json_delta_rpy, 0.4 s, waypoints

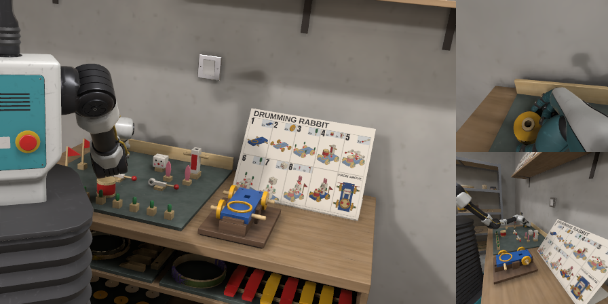R 692 -353 28, 45 46 -76, 72 -70 1, 41, tips 15 8 125, 15 85 126, 6 44 74, -10 41 66, -22 39 60. Base. Camera -1175 27 690, 86 -41 -32, -40 -91 9

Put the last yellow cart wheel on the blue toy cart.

{"arm": {"position": {"x": -0.5, "y": 0.2, "z": -0.4}, "rotation": {"roll": 0.3, "pitch": 0.1, "yaw": 0.1}, "grip": 0.34, "thumb": {"thumb_x": 0.0, "thumb_y": 5.2, "thumb_z": 0.0}, "index": {"index_x": 0.0, "index_y": -7.2, "index_z": 0.0}, "middle": {"middle_x": 0.0, "middle_y": 0.0, "middle_z": 1.0}, "ring": {"ring_x": 0.0, "ring_y": 0.0, "ring_z": -0.3}, "little": {"little_x": 0.5, "little_y": 0.1, "little_z": -0.6}}, "base": {"forward": -0.2, "left": 0.6, "turn_left": 0.0}}
